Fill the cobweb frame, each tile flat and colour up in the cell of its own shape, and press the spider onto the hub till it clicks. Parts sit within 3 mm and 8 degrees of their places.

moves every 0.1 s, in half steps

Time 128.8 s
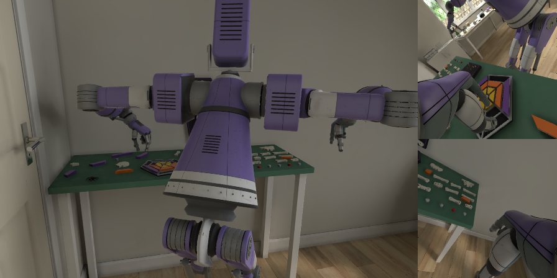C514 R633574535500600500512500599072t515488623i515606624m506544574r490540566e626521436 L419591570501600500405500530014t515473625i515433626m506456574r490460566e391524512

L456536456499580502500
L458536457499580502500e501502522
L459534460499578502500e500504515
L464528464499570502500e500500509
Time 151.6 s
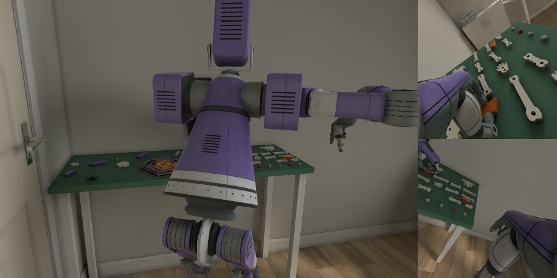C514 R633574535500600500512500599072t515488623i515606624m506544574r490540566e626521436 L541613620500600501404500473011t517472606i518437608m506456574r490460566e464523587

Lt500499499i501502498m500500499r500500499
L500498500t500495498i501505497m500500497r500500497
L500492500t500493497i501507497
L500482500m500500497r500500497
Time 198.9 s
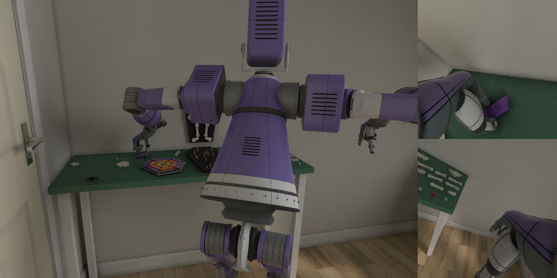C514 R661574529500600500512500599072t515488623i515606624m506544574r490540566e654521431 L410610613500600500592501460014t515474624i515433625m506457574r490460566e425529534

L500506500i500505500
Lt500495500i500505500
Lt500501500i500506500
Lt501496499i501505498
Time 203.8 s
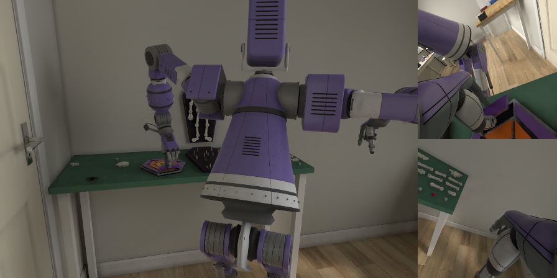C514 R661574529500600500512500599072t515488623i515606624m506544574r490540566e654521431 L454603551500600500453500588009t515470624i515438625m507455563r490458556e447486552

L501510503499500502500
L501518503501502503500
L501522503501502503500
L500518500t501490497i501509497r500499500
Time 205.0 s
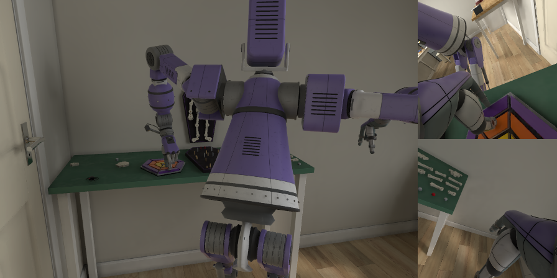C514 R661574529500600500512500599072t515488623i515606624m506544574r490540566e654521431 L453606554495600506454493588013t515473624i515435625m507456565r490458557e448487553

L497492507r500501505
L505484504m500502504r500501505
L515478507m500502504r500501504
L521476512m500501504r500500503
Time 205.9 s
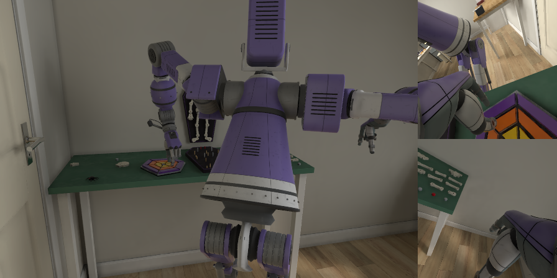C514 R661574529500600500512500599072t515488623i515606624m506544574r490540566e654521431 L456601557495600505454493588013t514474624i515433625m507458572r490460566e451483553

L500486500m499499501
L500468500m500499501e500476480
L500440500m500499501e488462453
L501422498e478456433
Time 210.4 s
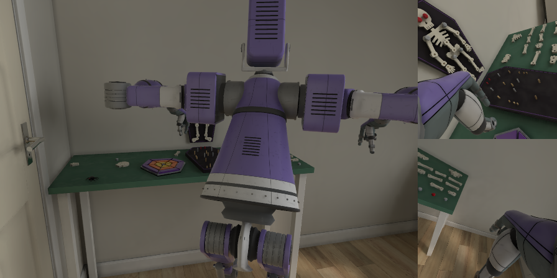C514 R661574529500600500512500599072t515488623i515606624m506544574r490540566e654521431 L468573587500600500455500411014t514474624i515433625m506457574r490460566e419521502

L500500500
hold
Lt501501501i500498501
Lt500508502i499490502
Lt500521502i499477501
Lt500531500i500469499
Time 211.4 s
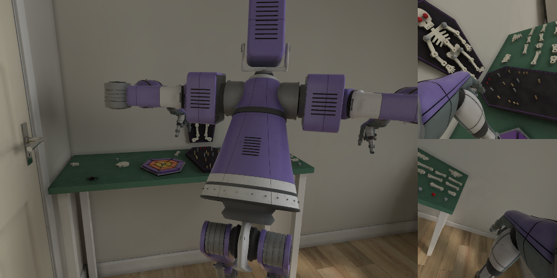C514 R661574529500600500512500599072t515488623i515606624m506544574r490540566e654521431 L468573587500600500455500411072t515512623i515395623m506456574r490460566e419521502

hold
Lt500499500i500502501
L495502498t500494501i500512502
L486506492499500502500t500489502
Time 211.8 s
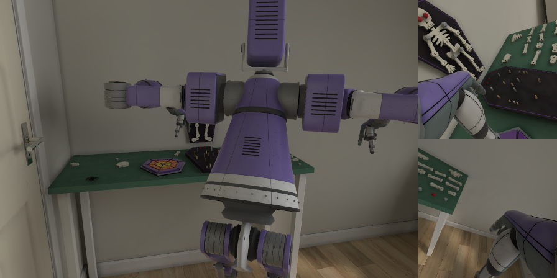C514 R661574529500600500512500599072t515488623i515606624m506544574r490540566e654521431 L467574587500600500455500411064t515508624i515402625m506456574r490460566e419521502

L460514477500500504500t500486500i500511500
L430524460503502508500t500487496i500511492
L406534446504502511500t500489490i500512486e512498415
L395538441503502512500t501488484i501511484e516502411
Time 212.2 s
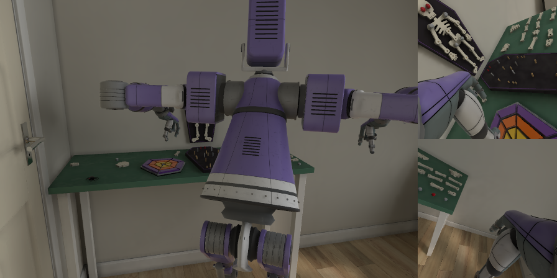C514 R661574529500600500512500599072t515488623i515606624m506544574r490540566e654521431 L452579578494600502454499411038t516491617i516419614m506456574r490460566e420520489

L387540438503502512500t501491487i501510490e522504413
L386540436503502512500t500491492i500503496e525506421
L388538436503502512500t500497497i500503499e525510430
L387540438504504515500t500496499i500502500e525520441
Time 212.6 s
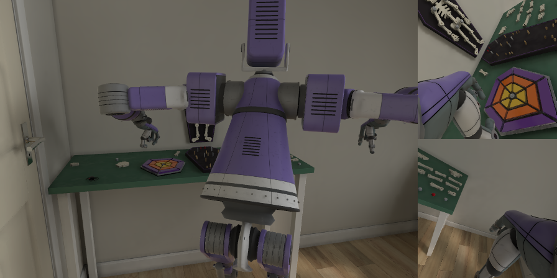C514 R661574529500600500512500599072t515488623i515606624m506544574r490540566e654521431 L427588564485599505453497412025t516481607i516425608m506456574r490460566e425521472

L386536437504504515500t500499499i500503499e523530453
L387528438502502514500t500496499i501504499m500500498r500499498e522534462
L387518438502502514500t500501500i500501500m500500501r500500501e518528471
L387508438505504513500t500498500i500503500m500500499r500500499e514524478
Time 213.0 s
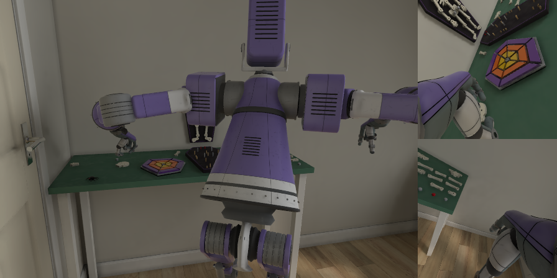C514 R661573529500600500512500599072t515488623i515606624m506544574r490540566e654521431 L403593551475597509452495413022t516479606i517429607m506456574r490460566e430528463

Re500500500 L386508436505502513500t500500501i499499501m500500501r500500501e510530487
L388516436502502514500i500499500
L397530442502502514500i500498500r500500501
L412550452503502512500
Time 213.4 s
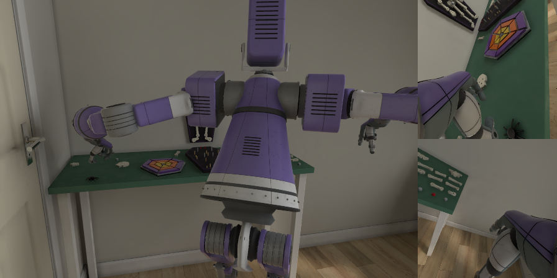C514 R661574529500600500512500599072t515488623i515606624m506544574r490540566e654521431 L380598538467594512451494413022t516479607i517428607m506456574r490460566e432535462

L438558468
L466550483500500504500
L487530494
L496512498
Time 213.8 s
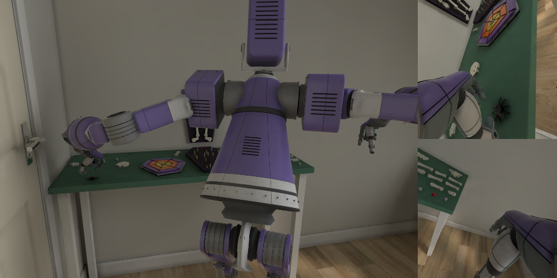C514 R661574529500600500512500599072t515488623i515606624m506544574r490540566e654521431 L373606534465593513451493413022t516479607i517428607m506456574r490460566e431542465

L500502500499500502500
hold
L500500500
L499504497
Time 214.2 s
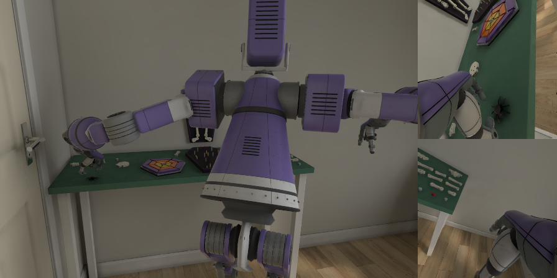C514 R661574529500600500512500599072t515488623i515606624m506544574r490540566e654521431 L373607534464593512451493413022t516479607i517428607m506456574r490460566e431542465

L499512493
L500522491502500501500
L499528493
L500530496
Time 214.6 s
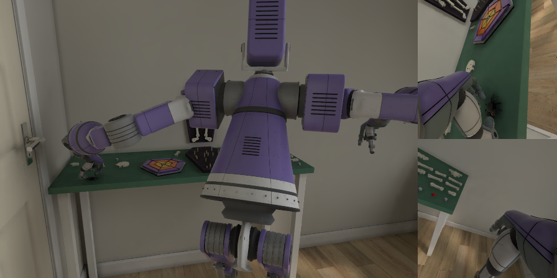C514 R661574529500600500512500599072t515488623i515606624m506544574r490540566e654521431 L373611532464592513451493413022t516479607i517428607m506456574r490460566e432545465

L500526500t501499499
L500518500t501495499i500505500
L500508500t501495500
hold
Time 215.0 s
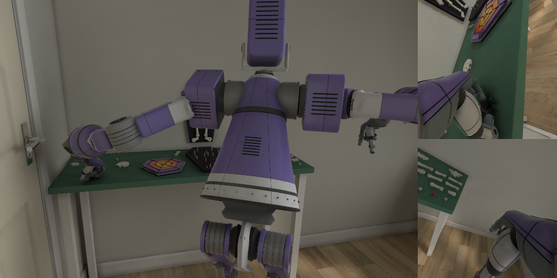C514 R661574529500600500512500599072t515488623i515606624m506544574r490540566e654521431 L373614533464592513451493413015t517474606i517431607m506456574r490460566e432547466

Li500504501
L499504497t500499500i500504501
Lt500498500i500504501
Lt500497500i500504501
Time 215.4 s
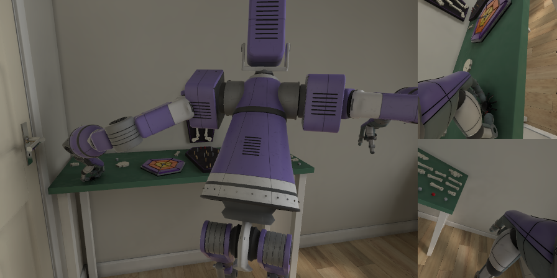C514 R661574529500600500512500599072t515488623i515606624m506544574r490540566e654521431 L373614533464592514451494413013t517473607i517434607m506456574r490460566e433547466

Lt500499499i500501500
L497500497t500497498i500504499m500500498r500500498
L497494497t500494497i501507497m500500497r500500497
L498482499m500500497r500500497
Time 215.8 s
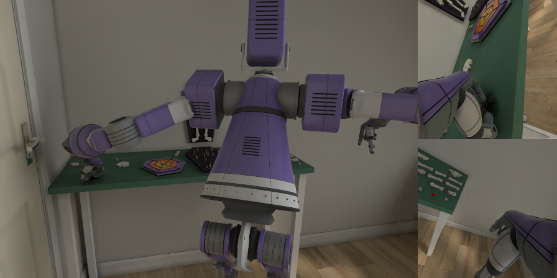C514 R661574529500600500512500599072t515488623i515606624m506544574r490540566e654521431 L373613532464592513451493413011t517472606i518435607m506456572r490460564e432547466

L502474501i501505498m500500497r500500497
L502474501t501497499i501503499m500500497r500500497
L500474500m500500497r500500497
L500482500m500500497r500500497
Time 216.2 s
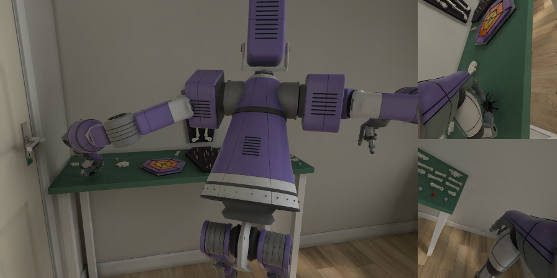C514 R661574529500600500512500599072t515488623i515606624m506544574r490540566e654521431 L373608533464592513451493413011t518472606i518435607m506456568r490460560e432544465

Li500504499m500500497r500499498
L500498500
hold
L500500500500502500500
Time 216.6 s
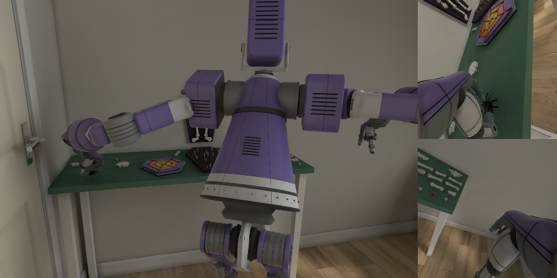C514 R661574529500600500512500599072t515488623i515606624m506544574r490540566e654521431 L373607532464592513451493413011t518471606i518435608m506456565r490459558e432543464

L500492500
L500480500500500500500
L504470502500498500500
L511468505500496500500
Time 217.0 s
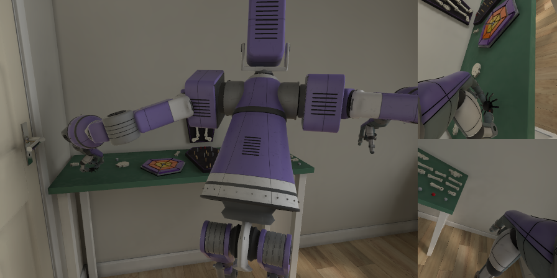C514 R661574529500600500512500599072t515488623i515606624m506544574r490540566e654521431 L374603533464592513451493413011t518471606i518435608m506456565r490459558e432541463

L534472517497492501500e503466479
L563482535497484501500e503434475
L586492548497480501500e492398488
L597496553497476501500i501505498m500499499r500499499e483380514
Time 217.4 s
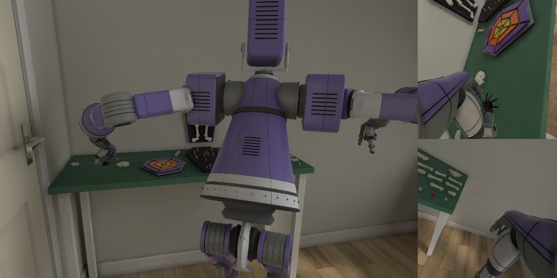C514 R661573529500600500512500599072t515488623i515606624m506544574r490540566e654521431 L387599540462592506462490408011t518471606i518435608m506456565r490459558e432527459

L593500551498476499500t499496498i501506497e478380543
L578502542499482497500t499495498m500499498r500499498e479394561
L560502532499486497500t500494498i502507497e485426557
L554502527501488498500t500493497i501508496
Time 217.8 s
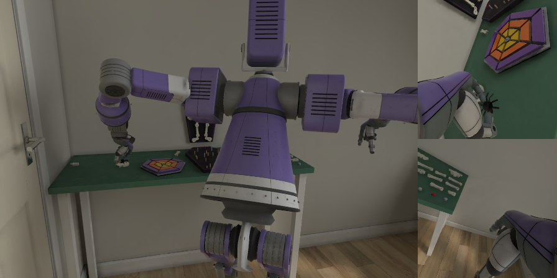C514 R661574529500600500512500599072t515488623i515606624m506544574r490540566e654521431 L401599548461592500473489404011t517471607i518436608m506455563r490457556e428505470

L555502529501488498500t500494498i501507497
L569500538498482499500
L595500552496476500500t500495498i501506497
L612502564496472500500t501494497
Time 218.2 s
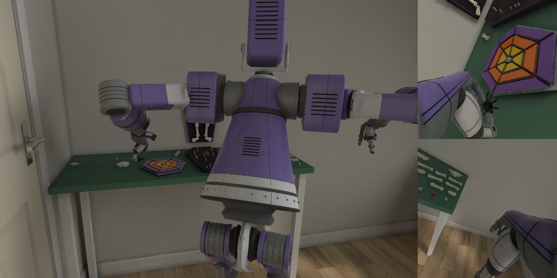C514 R661574529500600500512500599072t515488623i515606624m506544574r490540566e654521431 L420600558463593493487487402011t517472607i518436607m506455563r490457556e427520468

L613504566497470501500t501493497i501507497e470580581
Re500502500 L601512559497472501500e472560601
L588520548498476499500i501508496e477538610
L559522533498484499500e485514592
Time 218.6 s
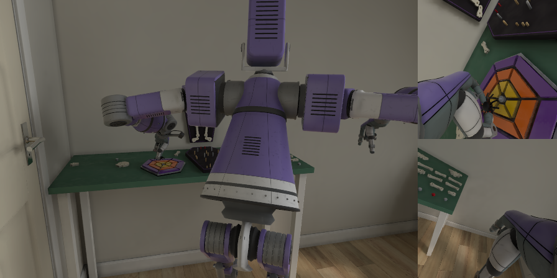C514 R661574529500600500512500599072t515488623i515606624m506544574r490540566e654522431 L441603569465592485505486401011t517472607i518436607m506455563r490457556e421533489

L528520515498492499500e492496556
L511512505i501507497
L503506499t500496498i501505498m500500499r500499499
L500502500t500498499i501503499m501500500r499500500
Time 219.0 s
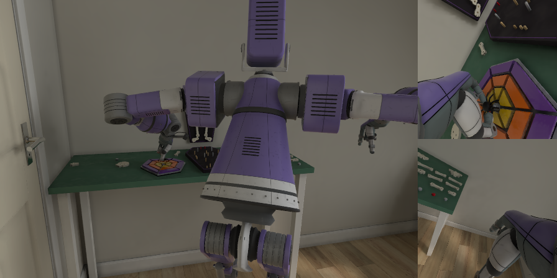C514 R661574529500600500512500599072t515488623i515606624m506544574r490540566e654522431 L443605570465592483508485401011t517472607i518436607m506455563r490457556e419532496

Li501503498m500500501r500500501
hold
L500506500498500499500m500500502
L497512501496500498500e498488514
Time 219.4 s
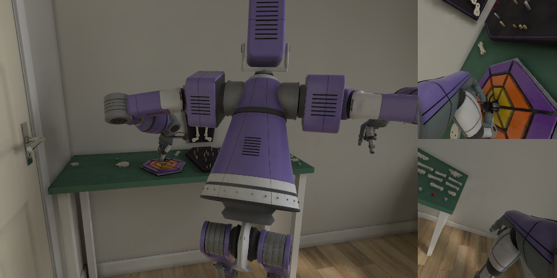C514 R661574529500600500512500599072t515488623i515606624m506544574r490540566e654522431 L443606570466592483508484402011t517472607i518436607m507455565r490457557e419532496

L497516501e498486519
L500514500e498488514
L501512498e500492511
L500510500e499490513
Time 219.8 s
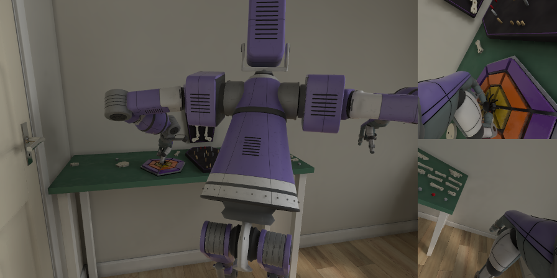C514 R661574529500600500512500599072t515488623i515606624m506544574r490540566e654522431 L443609570466592482507484402011t517472607i518436607m507455565r490457557e419529500

Le500492511
L500504500
Lt501497499r500501501
Li500504499
Lm500500499r499500500
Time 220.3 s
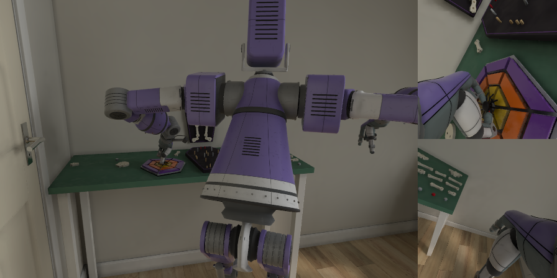C514 R661574529500600500512500599072t515488623i515606624m506544574r490540566e654522431 L443609570466592482507483402011t517471606i518436607m507455565r490458558e419528501

Lt500499500i500502500r500499499
Lt500501500i501500500m500500501
Li500499500m500500501
Lt500502500i500498500
Lt500503500i500497500
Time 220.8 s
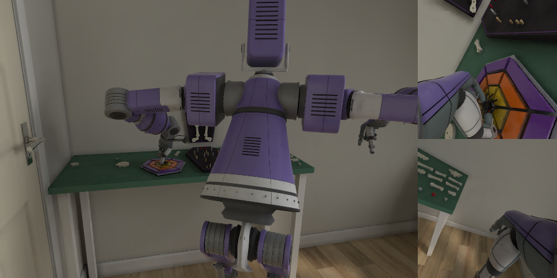C514 R661574529500600500512500599072t515488623i515606624m506544574r490540566e654522431 L443609570466592482507483402013t517473606i518435607m507455565r490457557e419528501

Lt500504500i500496500
hold
Li499496500
L500494500i499497501
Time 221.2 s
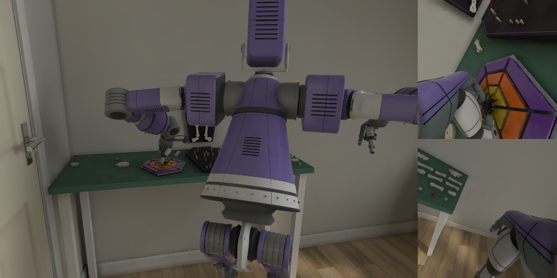C514 R661574529500600500512500599072t515488623i515606624m506544574r490540566e654522431 L443609570466592482507483402019t517476606i518431606m507455565r490457557e419528501

L500482500
L500474500502498496500i500500501m500501502r500501503
L500472500504494491500m500501505r500501505
L501480498514488480500m500501506r500501505
